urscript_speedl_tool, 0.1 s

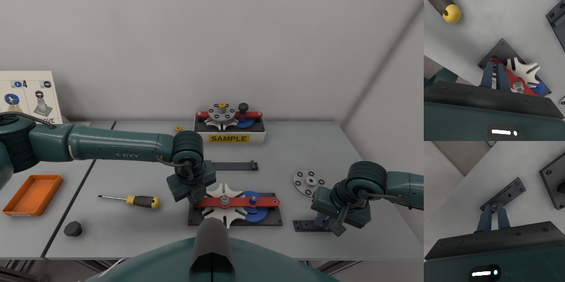R 307 539 210, -1 100 -1, -89 0 45, 14. L -48 498 260, 0 100 1, 86 0 50, 10. Base. Head 0 46. Camera 566, 0 72 70, 100 0 0

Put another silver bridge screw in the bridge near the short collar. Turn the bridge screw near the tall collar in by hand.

speedl(in_tool([0.000, 0.000, 0.000, 0.00, 0.00, 0.00]), a=5) # right
rq_move(255) # right
speedl(in_tool([0.000, 0.000, 0.000, 0.00, 0.00, 0.00]), a=5) # left
rq_move(255) # left
set_base([0.000, 0.000, 0.00])
set_head([0.00, 0.00])
